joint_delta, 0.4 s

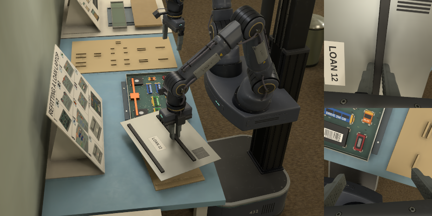R joints -85 -6 -61 120 -25 70 19, 320 -179 945, 6 1 -100, 25 -97 0, 110. L joints -8 26 -26 95 -11 57 -88, 465 330 850, 0 1 -100, -98 -20 0, 13. Torso joints 402. Base. Camera 866 1501 1907, -23 -76 -60, -96 28 1

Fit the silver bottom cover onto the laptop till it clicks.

L400516457524527488804487 B500500500
